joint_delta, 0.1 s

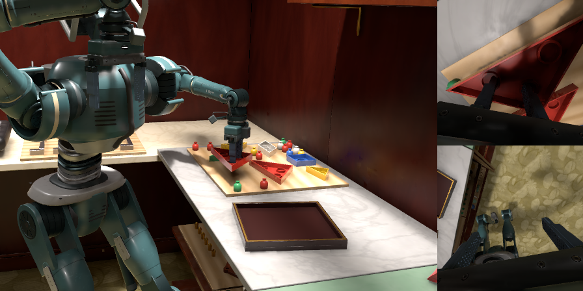R joints 153 46 -119 105 -46 100 -128, 355 -217 400, 0 0 -100, 0 -100 0, 110. L joints 97 128 -106 135 -100 84 -158, 177 462 81, 1 0 -100, -24 97 -1, 44. Torso joints 369. Base. Camera 1165 -928 600, -59 77 -27, 79 61 3

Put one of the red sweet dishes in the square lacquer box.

R499501500500499500500500 L503389493514504502609490 B500500500
